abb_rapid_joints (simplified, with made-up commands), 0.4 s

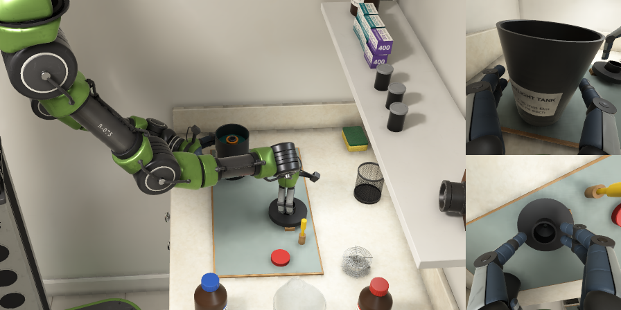R joints -5 25 56 39 -55 112, 658 -110 73, 8 2 -100, -55 -83 -6, 54, tips 0 -36 146, 12 34 147, -12 35 147. L joints 3 -6 66 102 -52 -23, 558 134 80, 97 -14 -22, -14 -99 0, 117, tips 0 67 147, 12 -68 148, -12 -67 148. Torso joints 822. Base. Camera 104 -1242 1304, 25 72 -65, 95 -32 1
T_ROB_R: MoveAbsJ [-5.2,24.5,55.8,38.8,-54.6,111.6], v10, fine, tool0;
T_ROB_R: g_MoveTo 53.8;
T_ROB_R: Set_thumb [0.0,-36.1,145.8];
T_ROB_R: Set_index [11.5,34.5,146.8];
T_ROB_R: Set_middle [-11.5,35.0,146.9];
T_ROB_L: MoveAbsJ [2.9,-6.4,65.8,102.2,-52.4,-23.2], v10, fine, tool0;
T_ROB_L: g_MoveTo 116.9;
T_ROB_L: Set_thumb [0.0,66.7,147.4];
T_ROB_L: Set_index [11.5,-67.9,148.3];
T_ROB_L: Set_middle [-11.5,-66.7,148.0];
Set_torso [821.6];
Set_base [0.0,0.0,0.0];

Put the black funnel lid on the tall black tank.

T_ROB_R: MoveAbsJ [-5.4,29.6,45.6,38.3,-54.0,111.5], v150, fine, tool0;
T_ROB_R: g_MoveTo 54.1;
T_ROB_R: Set_thumb [0.0,-35.9,145.8];
T_ROB_R: Set_index [11.5,34.3,146.8];
T_ROB_R: Set_middle [-11.5,35.4,146.9];
T_ROB_L: MoveAbsJ [2.5,-4.6,63.5,102.6,-52.1,-23.7], v30, fine, tool0;
T_ROB_L: g_MoveTo 114.5;
T_ROB_L: Set_thumb [0.0,66.2,147.3];
T_ROB_L: Set_index [11.5,-67.9,147.8];
T_ROB_L: Set_middle [-11.5,-65.7,147.6];
Set_base [-0.1,0.0,0.0];
